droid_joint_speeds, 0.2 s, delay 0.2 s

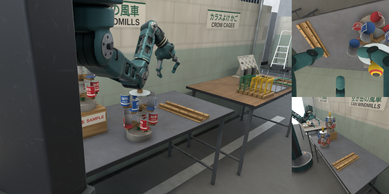R joints -7 58 83 -37 -104 -118, 691 15 416, 39 10 -92, -36 93 -5, 69, tips 0 -43 152, 38 22 152, -37 22 152. Torso joints 696. Base. Camera -356 -364 643, 86 40 -32, 43 -90 2

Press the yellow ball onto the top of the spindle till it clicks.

done
